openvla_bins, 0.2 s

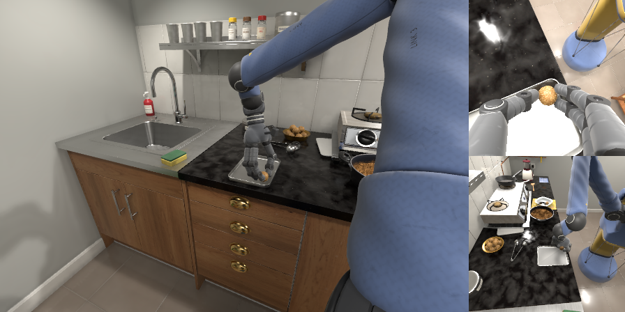R 104 61 744, 16 98 12, -76 20 -62, 27, tips 0 -26 177, 15 23 178, -15 25 178. Base. Head -43 26. Camera 421, 0 -90 -44

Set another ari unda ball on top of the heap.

129 110 121 131 114 123 21 128 128 128 128 128 128 128 128 128 128 128 128 128 128
